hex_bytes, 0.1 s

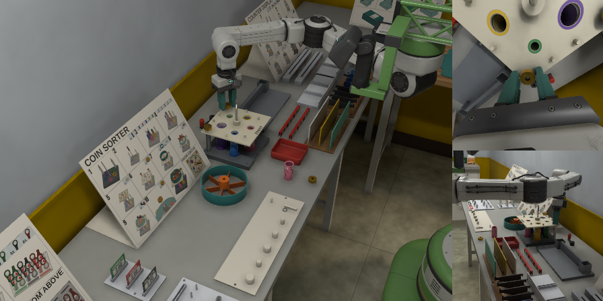R -6 972 1493, 0 100 0, -84 1 -54, 32. Base. Camera 1098, -1 62 78, 100 1 0

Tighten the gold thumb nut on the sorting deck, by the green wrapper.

7F38007FE80A8066EDCEA800800800
